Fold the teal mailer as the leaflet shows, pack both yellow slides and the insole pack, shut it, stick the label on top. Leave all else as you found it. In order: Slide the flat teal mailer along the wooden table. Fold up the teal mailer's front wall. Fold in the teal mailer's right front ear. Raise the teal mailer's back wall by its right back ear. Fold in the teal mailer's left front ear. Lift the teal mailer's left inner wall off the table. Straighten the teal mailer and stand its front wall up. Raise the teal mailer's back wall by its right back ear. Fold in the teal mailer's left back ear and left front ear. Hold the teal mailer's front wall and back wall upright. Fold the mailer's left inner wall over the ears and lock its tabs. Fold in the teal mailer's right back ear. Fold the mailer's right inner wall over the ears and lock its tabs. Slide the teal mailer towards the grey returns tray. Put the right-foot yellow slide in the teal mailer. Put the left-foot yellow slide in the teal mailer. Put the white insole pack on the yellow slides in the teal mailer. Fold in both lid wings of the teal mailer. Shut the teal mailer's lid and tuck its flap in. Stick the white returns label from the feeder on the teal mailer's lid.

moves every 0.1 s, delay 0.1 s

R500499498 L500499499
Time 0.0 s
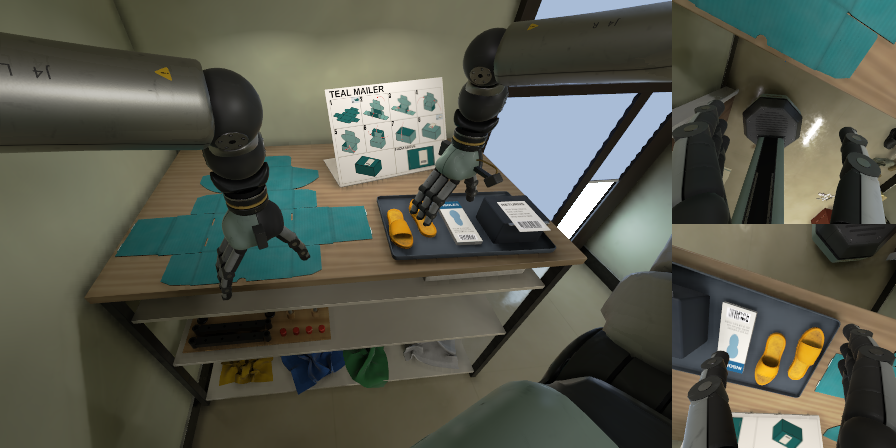C542 R561598383500600501411500455126t500425645i523574647m500574647r477574647e598506319 L466600335499600499589501546126t500576645i523426647m500426647r477426647e422503278 E473542

R499497499 L500497498
R499491499e498493502 L499492498e501494501
R499484498e498485502 L499485499e501486501
R500478498e498479501 L499478499e501481501
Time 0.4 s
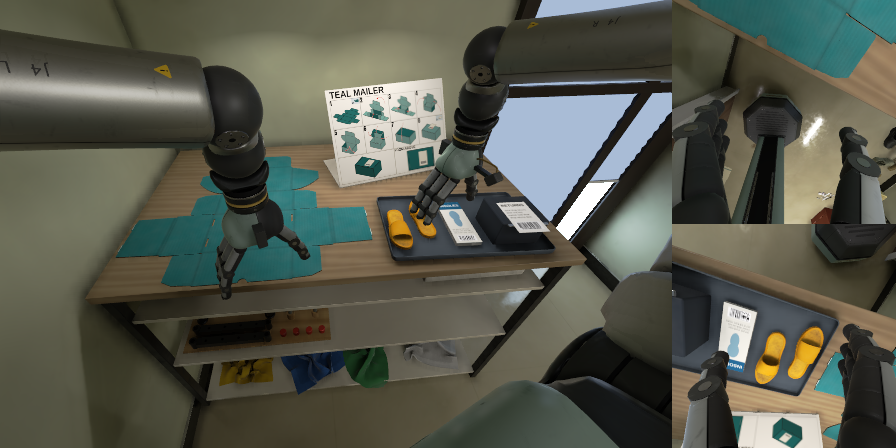C542 R561597383499600501411500455126t500425645i523574647m500574647r477574647e598507318 L466599335500600499589501546126t500576645i523426647m500426647r477426647e422504277 E473542

R500473498e497478501 L500474498e502478500
R500473499e498478501 L500474498e502478500
R500477499e498479502 L499477499e502480501
R500480498e498480502 L499480499e501481502
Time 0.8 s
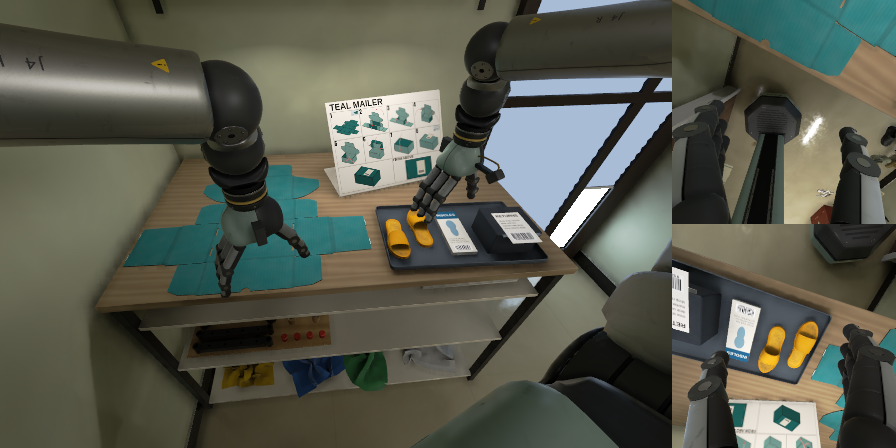C542 R561596383499600501411500455126t500425645i523574647m500574647r477574647e598507318 L466598335500600499589501546126t500576645i523426647m500426647r477426647e422503277 E473542

R499478498e498479502 L499479499e502480501
R499478498e498479502 L500479498e502480501
R500478498e498480502 L500479498e501481501
R500479499e498480502 L500479498e501481502
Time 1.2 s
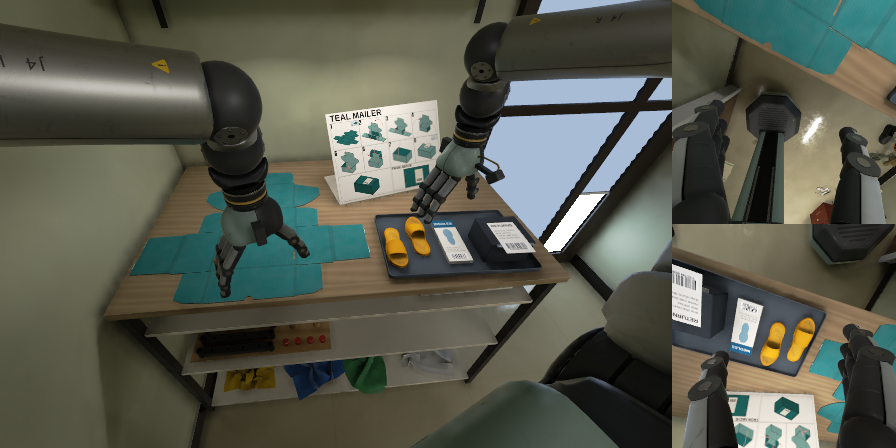C542 R561596382500600501411500455126t500425645i523574647m500574647r477574647e598507318 L466598335499600499589501546126t500576645i523426647m500426647r477426647e422503277 E473542

R499478499e498480502 L499478498e501481502
R499479498e498480502 L499479499e501481502
R500484498e499482503 L499484499e501483503
R500490498e499488504 L500491498e501489503
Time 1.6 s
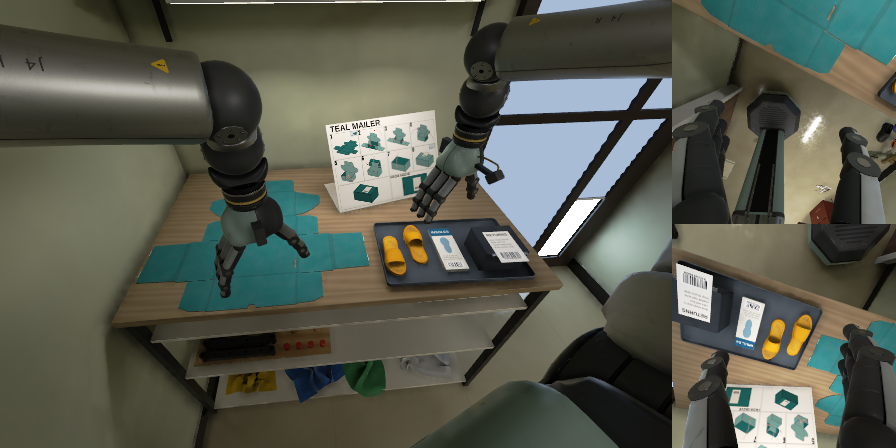C542 R561596382500600501411500455126t500425645i523574647m500574647r477574647e598507318 L466598335500600499589501546126t500576645i523426647m500426647r477426647e422504277 E473542

L500497498
hold
hold
hold
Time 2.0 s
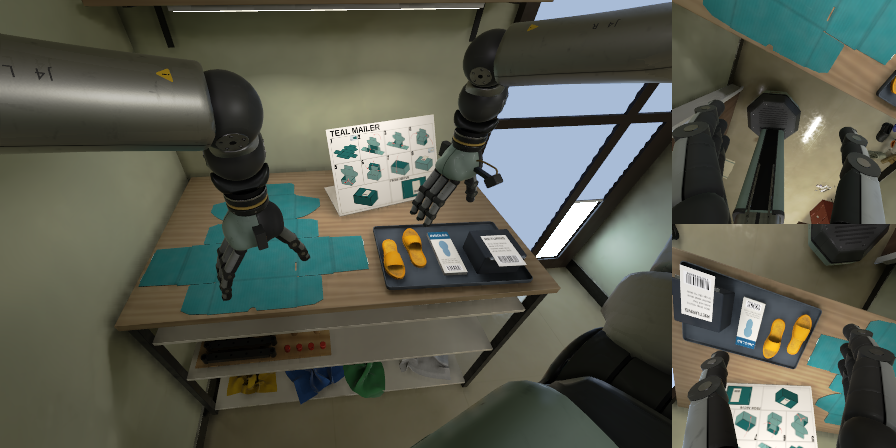C542 R561598382500600501411500455126t500425645i523574647m500574647r477574647e598507318 L466600335499600499589501546126t500576645i523426647m500426647r477426647e422503278 E473542

hold
B502497499
B507490497
B514479494
B522468491
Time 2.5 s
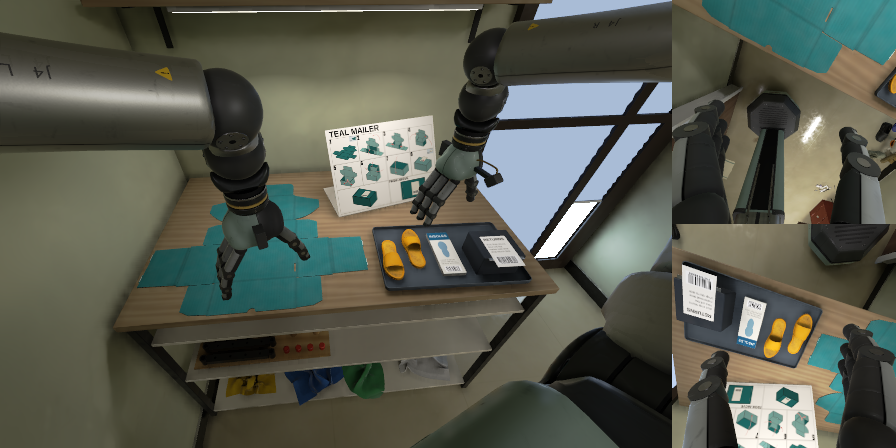C542 R562597383500600501411500455126t500425645i523574647m500574647r477574647e599507320 L466599336500600500589500546126t500576645i523426647m500426647r477426647e423503279 E473542

B528459488
B532453486
B534449485
B535449485
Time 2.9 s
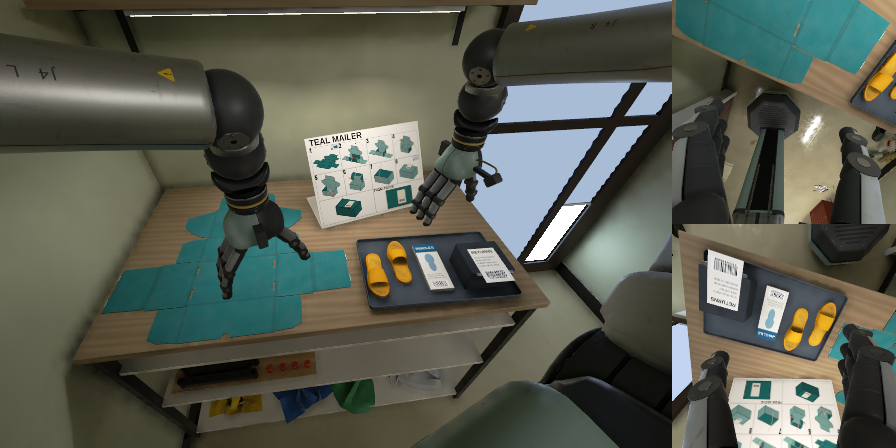C542 R561598383500600501411500455126t500425645i523574647m500574647r477574647e598506319 L466600336500600499589501546126t500576645i523426647m500426647r477426647e423504278 E473542

R499497496 B534450486
B530454487
B526461489
B521470491
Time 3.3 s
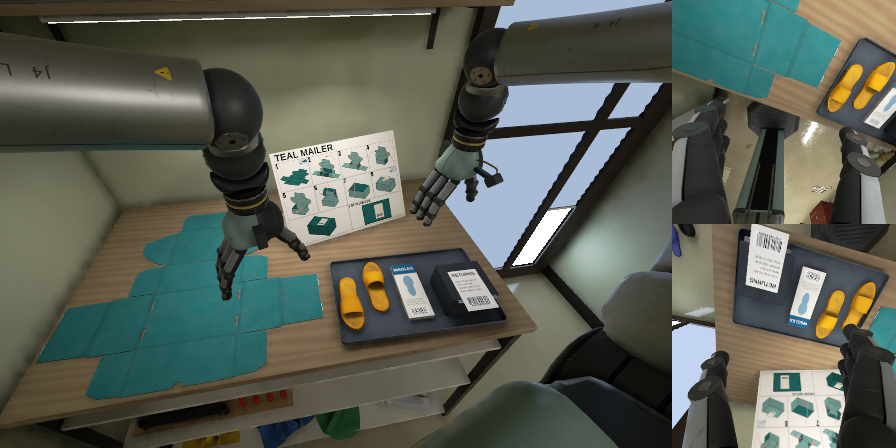C542 R561598382499600500411500455126t500425645i523574647m500574647r477574647e598506318 L466600335499600499589501546126t500576645i523426647m500426647r477426647e421503277 E473542

B514480494
hold
hold
hold
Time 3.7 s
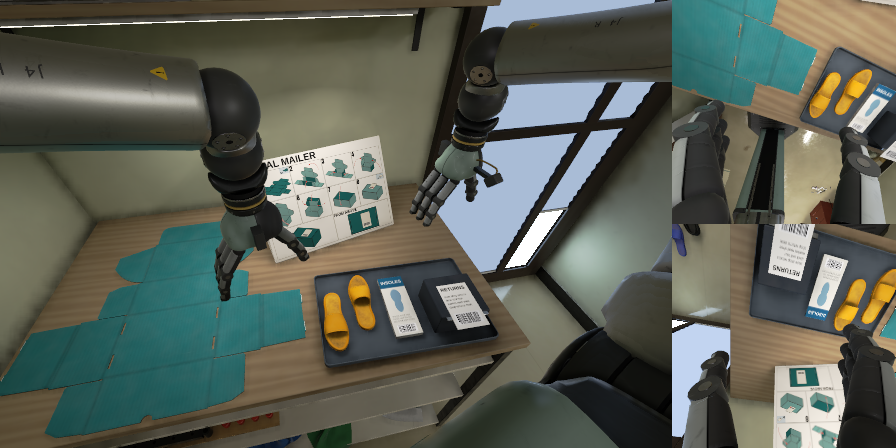C542 R561598381499600500411499455126t500425645i523574647m500574647r477574647e597506316 L465600334499600499589501546126t500576645i523426647m500426647r477426647e420503275 E473542

hold
hold
hold
hold
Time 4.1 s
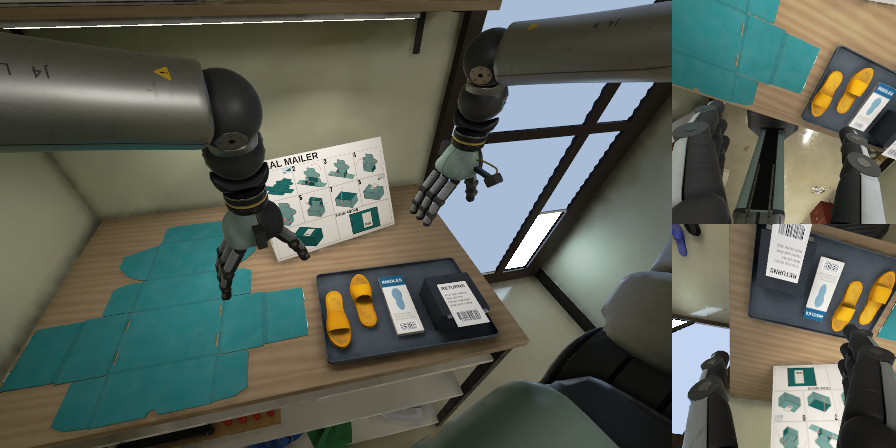C542 R561597383500600501411500455126t500425645i523574647m500574647r477574647e598507319 L466600336500600499589501546126t500576645i523426647m500426647r477426647e422503278 E473542

hold
hold
hold
hold
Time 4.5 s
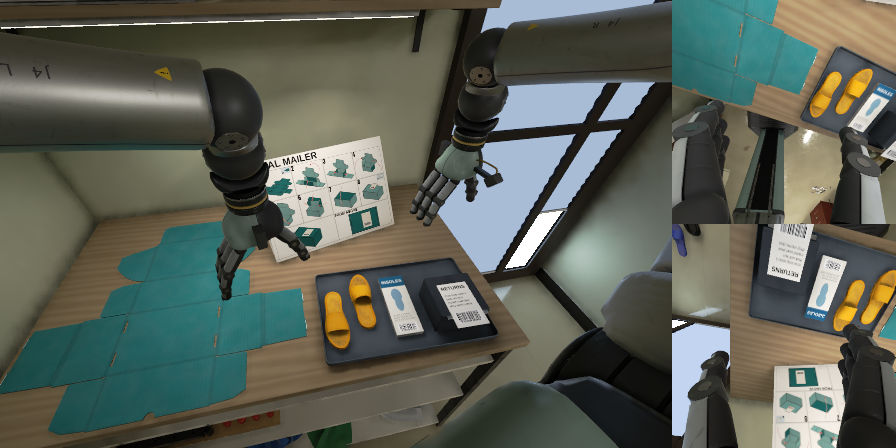C542 R561598382500600501411500455126t500425645i523574647m500574647r477574647e598506318 L466600335499600499589501546126t500576645i523426647m500426647r477426647e422503277 E473542

R501500499
R503499499
R505498498501501501500
R508497496502501501500
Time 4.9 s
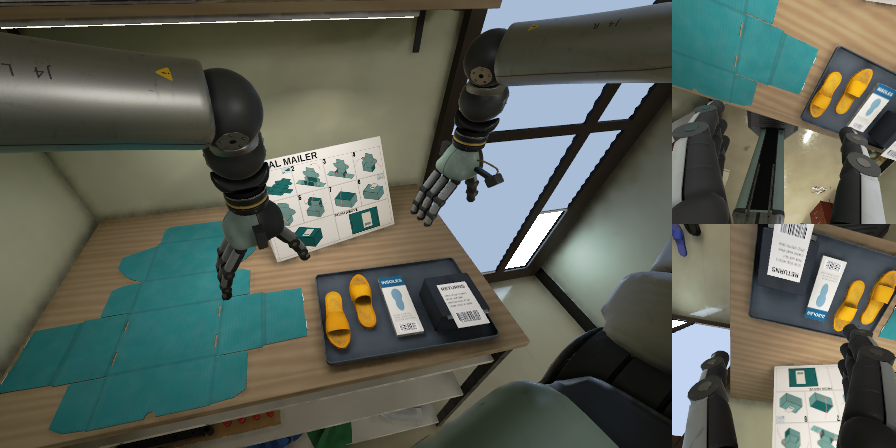C542 R562598382500600501411500455126t500425645i523574647m500574647r477574647e598507318 L466600335499600499589501546126t500576645i523426647m500426647r477426647e422503277 E473542

R511498495503501501500
R512499495503502502500e513504490
R513500494503502503500e514505489
R513501493503502503500e517508488
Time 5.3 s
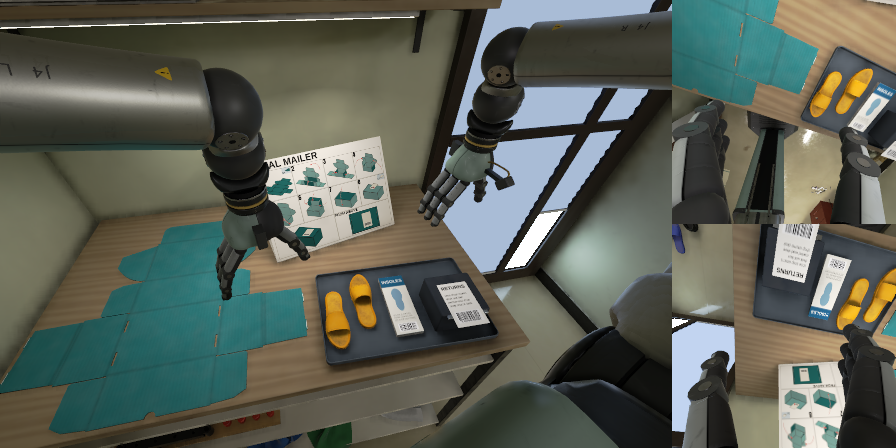C542 R566597382497600504410499457126t500425645i523574647m500574647r477574647e604508314 L466600335500600499589501546126t500576645i523426647m500426647r477426647e422503278 E473542

R511503493504502503500e519512487
R509505492504501504500e520515487
R506507491504500505500e520518487
R502508491504499505500e519521488
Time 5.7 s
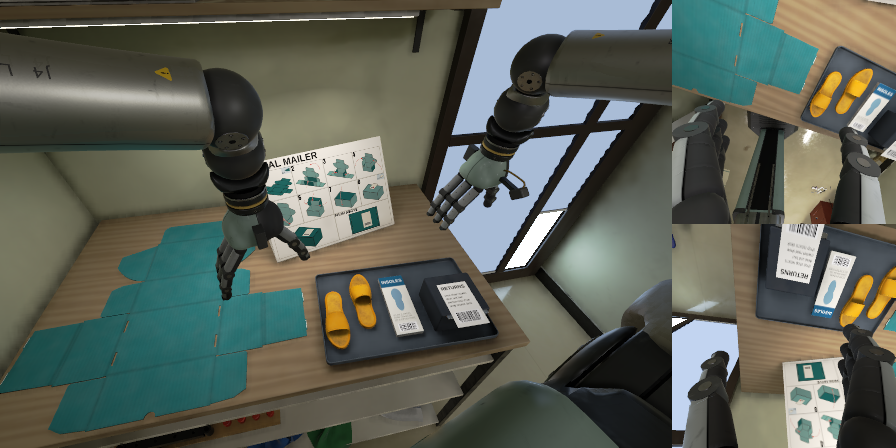C542 R571599379492599510409496459126t500425645i523574647m500574647r477574647e613514308 L466600335500600499589501546126t500576645i523426647m500426647r477426647e422503278 E473542

R496510491504499505500
R491511492504498506500
R486511492504497507500e514529495
R480511493504496506500e513532498
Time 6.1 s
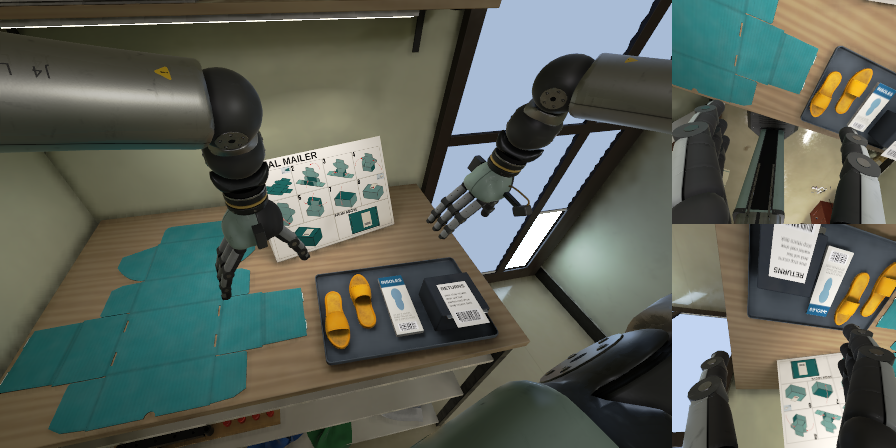C542 R570604377483597515410491457126t500425645i523574647m500574647r477574647e621523303 L466600335500600499589501546126t500576645i523426647m500426647r477426647e422503278 E473542

R475510493505495506500e509532501
R471508494505494506500e506530503
R467505495505493506500e503528506
R465503495505492506500e500529509
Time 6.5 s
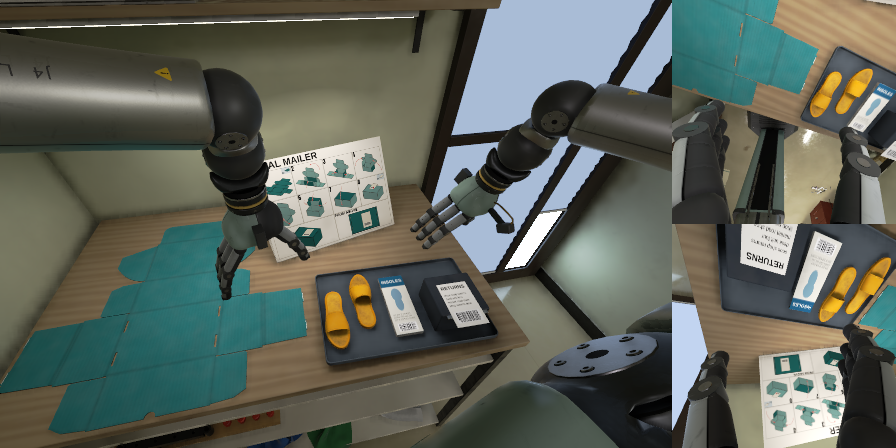C542 R559608375473594520415486450126t500425645i523574647m500574647r477574647e625536302 L465600335499600499589501546126t500576645i523426647m500426647r477426647e421503278 E473542

R463501495506492505500e498527511
R464499495506492505500e496524512
R465497495505492504500
R467495495505492504500
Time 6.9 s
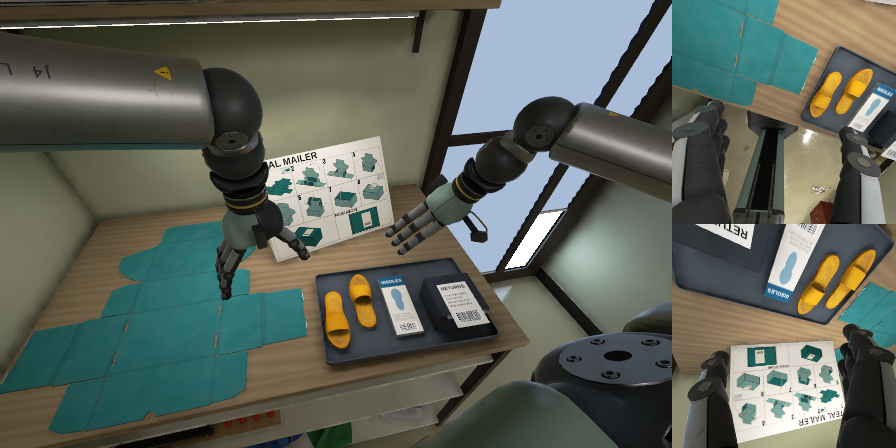C542 R544609373463590524423484439126t500425645i523574647m500574647r477574647e625547306 L466600335499600499589501546126t500576645i523426647m500426647r477426647e422503278 E473542

R471494494505493503500
R474493494505494503500
R477494495504495502500e495509510
R482495496503496501500e495506509
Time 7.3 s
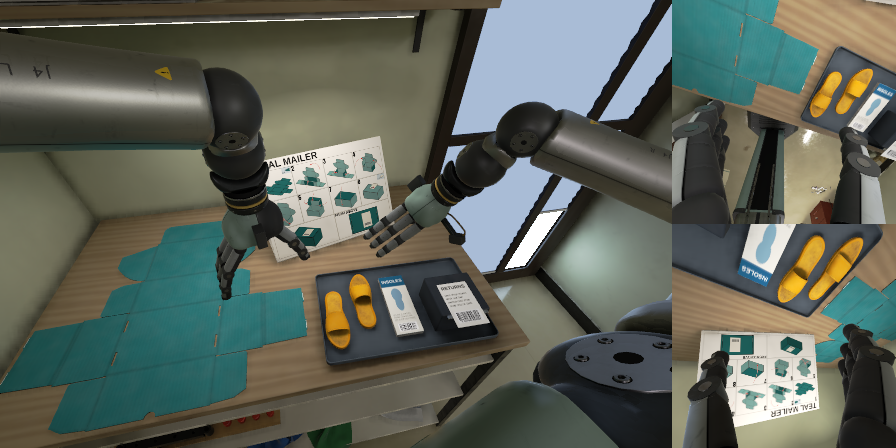C542 R531607371456586526430486430126t500425645i523574647m500574647r477574647e622553311 L466600335499600499589501546126t500576645i523426647m500426647r477426647e422503278 E473542

R487496497503497501500
R492497498502498501500
hold
hold
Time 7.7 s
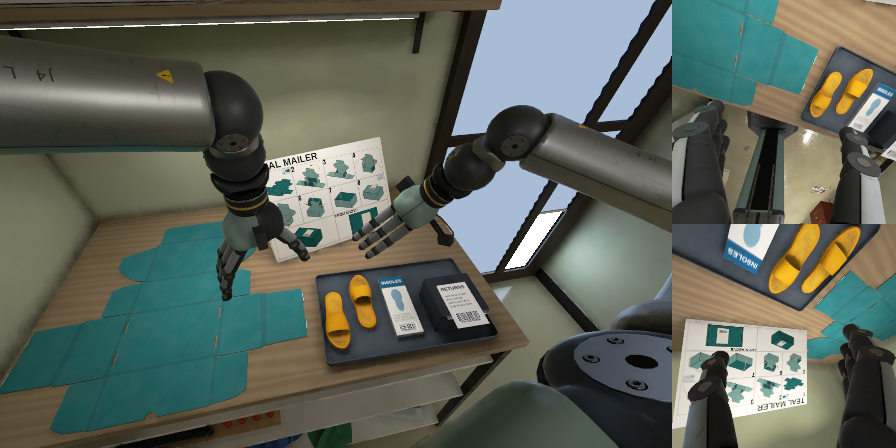C542 R525606371454584527434488426126t500425645i523574647m500574647r477574647e621555313 L466600335499600499589501546126t500576645i523426647m500426647r477426647e422504278 E473542

R500499498
hold
hold
R499498497
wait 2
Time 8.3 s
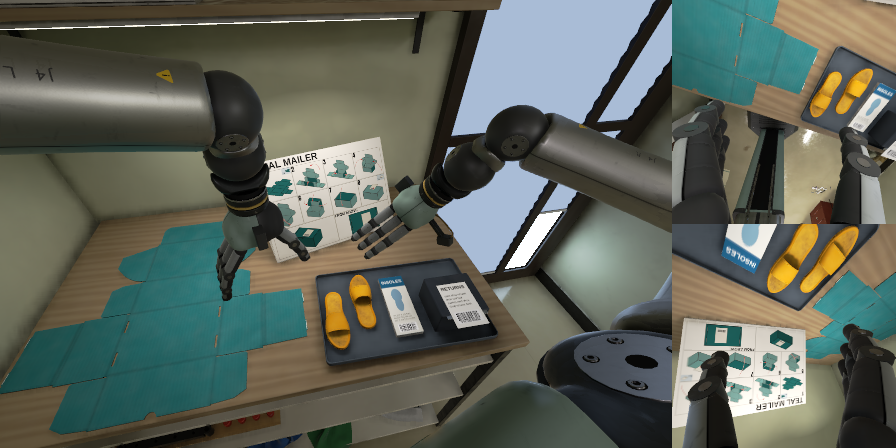C542 R525606370453584527434487426126t500425645i523574647m500574647r477574647e621555313 L466600335499600499589501546126t500576645i523426647m500426647r477426647e422504278 E473542

R500499498
hold
L493500499501498500500
L472502499505492499500
L452503499509487498500
L442504499511485497500
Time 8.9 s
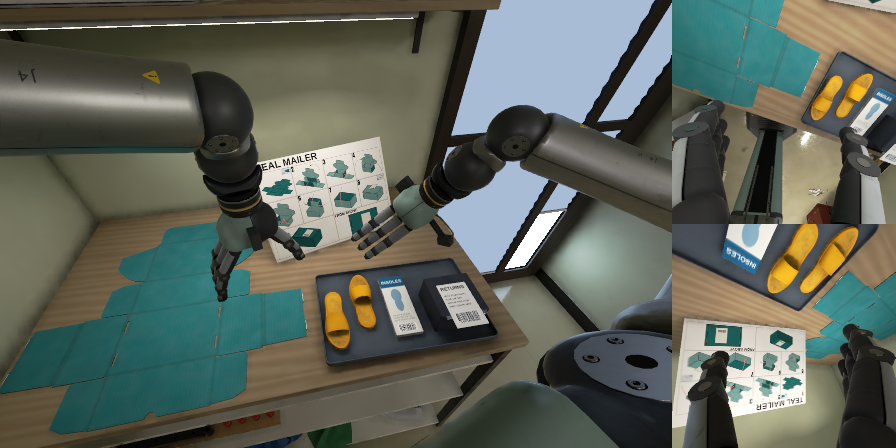C542 R525606370453584527434487426126t500425645i523574647m500574647r477574647e620555313 L461601336500600502587499550126t500576645i523426647m500426647r477426647e416504276 E473542

L442504499511485497500
L444504499511484497500
L446504499510484498500
L446504499510484498500
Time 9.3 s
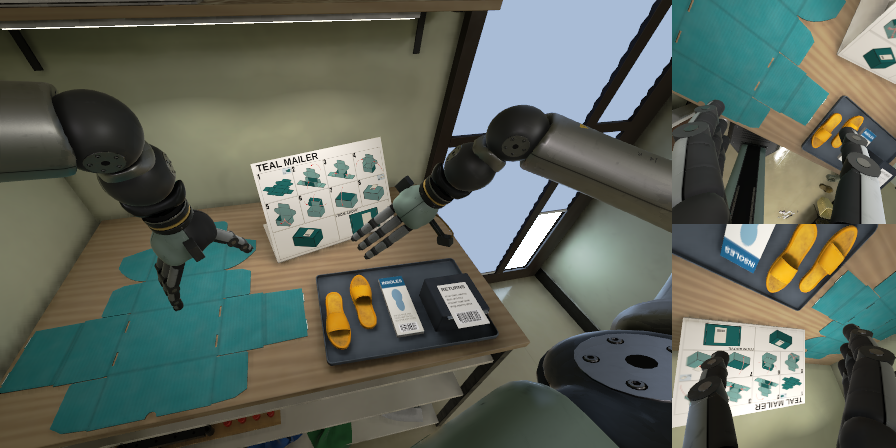C542 R525606370453584527434487426126t500425645i523574647m500574647r477574647e621555313 L437603336502598518573486567126t500576645i523426647m500426647r477426647e395507265 E473542

L446504500510485498500e468511470
L445505499510485498500e471512469
L444504499511485498500e472514469
L444504499511484498500
